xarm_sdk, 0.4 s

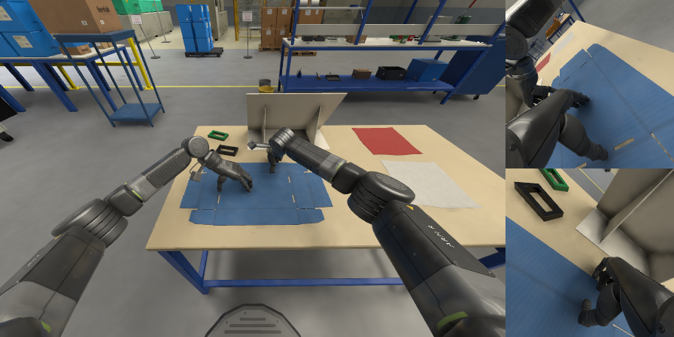R 675 -80 1, -9 0 -100, 100 2 -9, 28, tips 16 18 106, 15 80 109, 6 44 74, -10 40 66, -21 39 59. L 537 74 15, 1 -2 -100, -1 100 -2, 96, tips 16 9 123, 21 -106 124, 5 -107 125, -13 -107 122, -28 -104 102. Base. Head 0 39. Camera 123 1 530, 72 0 -70, 0 -100 0
right.set_servo_cartesian([674.9, -80.1, 0.7, -174.7, -0.3, 90.9])
right.set_gripper_position(251)
right.move_thumb(16.0, 18.4, 106.5)
right.move_index(15.5, 79.7, 108.6)
right.move_middle(5.9, 43.6, 74.2)
right.move_ring(-9.9, 40.1, 65.6)
right.move_little(-21.4, 39.5, 59.2)
left.set_servo_cartesian([536.6, 73.6, 15.3, -178.9, 0.6, -179.3])
left.set_gripper_position(850)
left.move_thumb(15.6, 8.5, 123.3)
left.move_index(21.1, -105.7, 124.2)
left.move_middle(4.7, -107.0, 124.8)
left.move_ring(-12.5, -106.9, 121.5)
left.move_little(-28.1, -104.4, 102.2)
base.move(0.0, 0.0, 0.0)
head.move(0.0, 39.1)

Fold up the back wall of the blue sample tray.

right.set_servo_cartesian([669.3, -80.0, -1.6, -174.2, -0.3, 91.0])
right.set_gripper_position(118)
right.move_thumb(16.0, 18.1, 106.6)
right.move_index(16.5, 70.4, 106.6)
right.move_middle(5.8, 43.7, 74.2)
right.move_ring(-10.0, 40.2, 65.5)
right.move_little(-21.2, 39.5, 59.1)
left.set_servo_cartesian([535.8, 74.1, 6.9, -179.9, 0.2, -179.2])
left.move_thumb(16.5, 7.1, 123.9)
left.move_middle(2.9, -108.4, 125.7)
base.move(-0.2, 0.1, 0.0)
